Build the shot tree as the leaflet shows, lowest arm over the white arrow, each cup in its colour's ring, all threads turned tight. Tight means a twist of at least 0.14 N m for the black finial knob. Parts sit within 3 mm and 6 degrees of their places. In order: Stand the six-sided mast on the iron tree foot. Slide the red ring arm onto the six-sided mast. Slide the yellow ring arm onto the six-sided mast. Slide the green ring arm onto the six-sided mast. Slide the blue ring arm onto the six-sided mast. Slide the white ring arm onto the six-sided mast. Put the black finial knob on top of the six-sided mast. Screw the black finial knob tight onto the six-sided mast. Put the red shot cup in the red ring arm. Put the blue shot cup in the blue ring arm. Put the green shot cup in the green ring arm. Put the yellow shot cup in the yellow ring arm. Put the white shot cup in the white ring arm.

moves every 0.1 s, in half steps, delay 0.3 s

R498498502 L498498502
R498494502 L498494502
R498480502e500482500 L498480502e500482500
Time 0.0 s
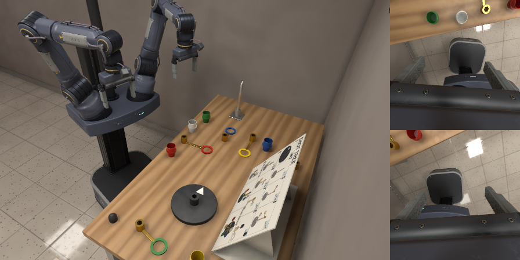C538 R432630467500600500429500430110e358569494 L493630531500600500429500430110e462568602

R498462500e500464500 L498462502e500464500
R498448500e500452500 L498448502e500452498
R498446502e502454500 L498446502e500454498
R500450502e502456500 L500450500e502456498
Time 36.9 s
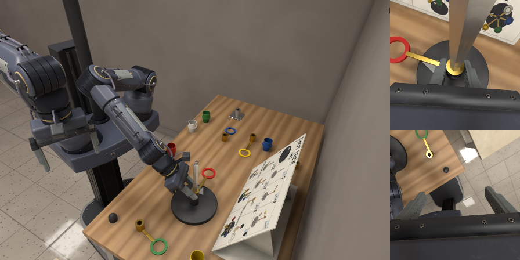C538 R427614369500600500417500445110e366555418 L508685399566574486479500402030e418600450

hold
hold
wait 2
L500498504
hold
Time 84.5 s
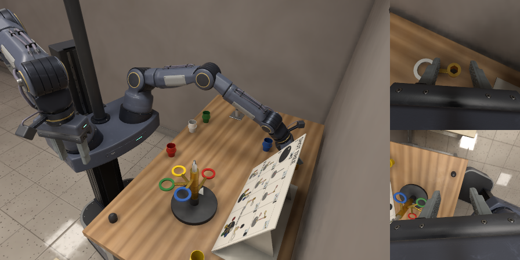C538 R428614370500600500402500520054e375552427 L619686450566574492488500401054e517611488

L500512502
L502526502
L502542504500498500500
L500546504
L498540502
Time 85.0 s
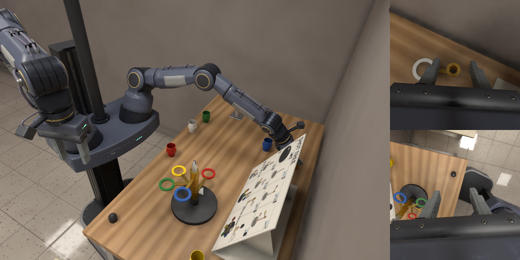C538 R428614370500600500402500520054e375552427 L620689450566574492488500401054e517613488

L498526502
hold
L498502502
hold
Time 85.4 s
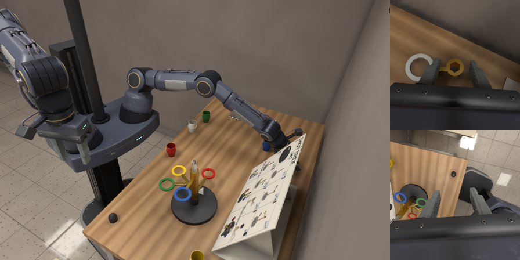C538 R428614369500600500402500520054e375552427 L620697451566574492489500401054e518619487

L498498500500500500492
hold
hold
hold
L498496502500500500492
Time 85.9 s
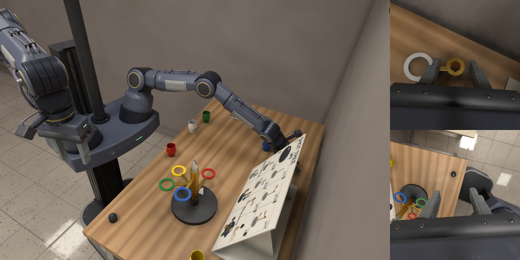C538 R428614370500600500402500520054e375552427 L620697451566574492489500401054e518619487

hold
L498498502500500500492
hold
L498498500500500500492
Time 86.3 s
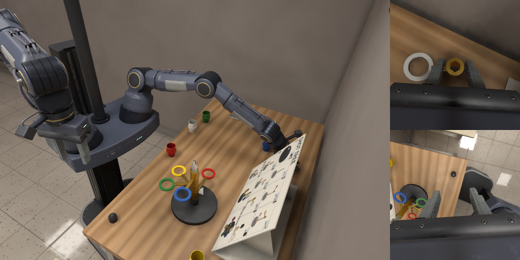C538 R428614370500600500402500520054e375552427 L620697451566574492489500401038e518619487

hold
hold
hold
L498492502500500498492
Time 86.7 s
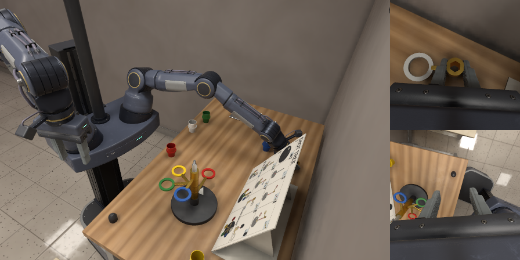C538 R428614370500600500402500520054e375552427 L620697451566575492489500401027e518620487

L498482502
L498468500
L496456500
L496456502e502476514
L498462502e502482514
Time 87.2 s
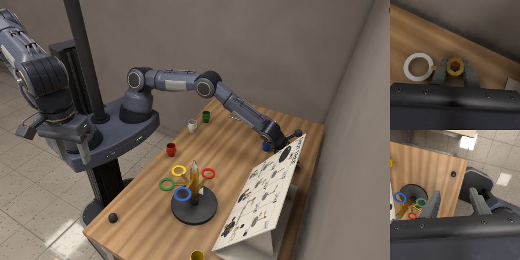C538 R428614370500600500402500520054e375552427 L620695451567574492489500401027e518617487

L498476504e500490506
L498488500
hold
hold
